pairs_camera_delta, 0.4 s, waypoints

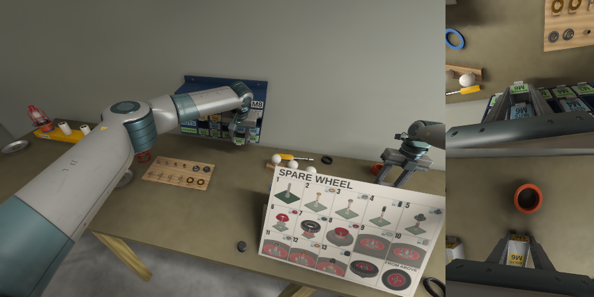R 679 160 742, -5 84 54, 93 24 -28, 51. L 74 -42 800, 7 51 86, -98 -13 16, 51. Base. Head -5 40. Camera 621, 0 -76 -65

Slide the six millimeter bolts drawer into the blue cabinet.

R: position x=+0 y=+0 z=+0 rotation rx=+0.1 ry=-0.1 rz=-0.3 grip=-11 | L: position x=+0 y=-2 z=+1 rotation rx=+0.6 ry=+0.3 rz=-0.1 grip=+10 | base forward=+0 left=+0 turn_left=+0.0
